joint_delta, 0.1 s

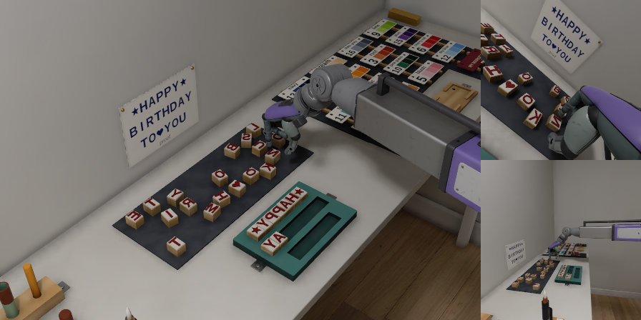R joints 5 88 187 12 -53 -20, 821 -19 862, 0 1 -100, 98 18 0, 18, tips 15 22 122, 15 73 123, 7 36 87, -9 32 78, -18 32 70. Torso joints 584. Base. Camera 38 776 1743, 58 -51 -64, -67 -74 -2

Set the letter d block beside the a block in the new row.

R527498542520499463499t500500500i500500500m500500500r500500500l500500500
